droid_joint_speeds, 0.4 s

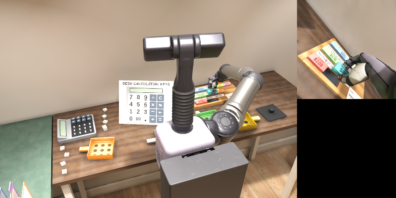R joints 113 56 35 63 -54 -30 -10, 602 -424 101, -1 0 -100, 100 -1 -1, 22, tips 14 21 104, 20 56 105, 6 56 105, -8 36 47. Torso joints 825. Base. Camera -548 261 995, 78 -21 -59, -29 -96 -5

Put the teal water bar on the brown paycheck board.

[-0.16, -0.02, 0.05, -0.07, 0.09, 0.08, -0.09, 0.91, -0.003, 0.000, 0.000, 0.000, 0.000, 0.000, 0.000, 0.000, 0.000, 0.000, 0.000, 0.000, 0.000, 0.000, 0.000, 0.000]
